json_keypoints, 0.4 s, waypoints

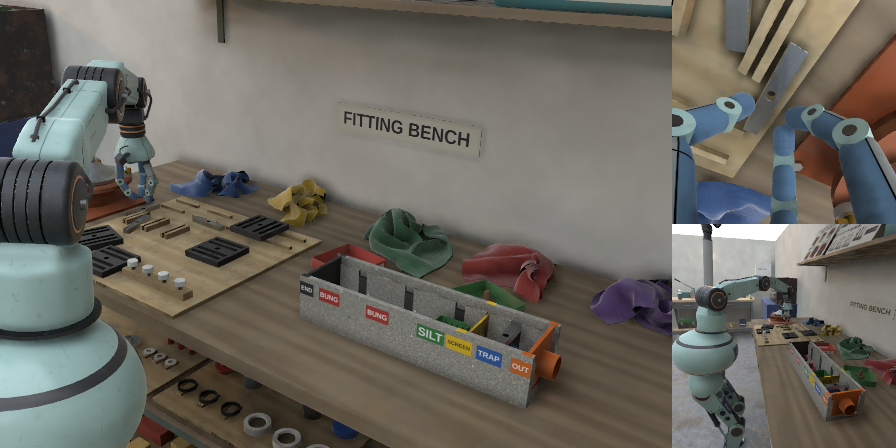R 515 474 54, 0 0 -100, -3 100 0, 20, tips 0 -34 147, 9 5 147, -9 5 146. Base. Camera -472 -834 616, 76 54 -37, 59 -81 2
{"arm": {"points": [515.1, 473.7, 174.3, 515.5, 453.8, 54.3, 514.5, 493.7, 54.3], "thumb": [0.0, -34.3, 146.8], "index": [8.5, 4.6, 146.6], "middle": [-8.7, 4.9, 146.5]}, "base": [0.0, 0.0, 0.000]}

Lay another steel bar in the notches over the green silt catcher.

{"arm": {"points": [515.3, 472.7, 150.8, 515.8, 452.5, 30.8, 514.5, 492.8, 30.8], "index": [8.6, 4.7, 146.6], "middle": [-8.1, 4.8, 146.5]}, "base": [0.0, -0.2, 0.000]}
